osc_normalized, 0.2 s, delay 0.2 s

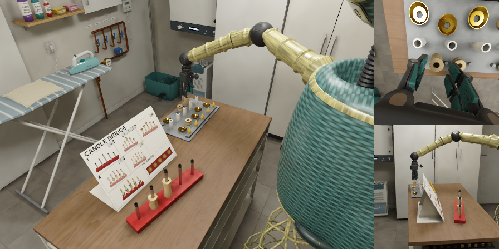R 907 -549 114, 0 -1 -100, 22 97 -1, 48. Base. Camera 142 716 947, 42 -69 -60, -86 -51 -1

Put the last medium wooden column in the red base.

[0.008, 0.002, -0.131, 0.000, 0.000, 0.000, 0.15, 0.000, 0.000, 0.000]
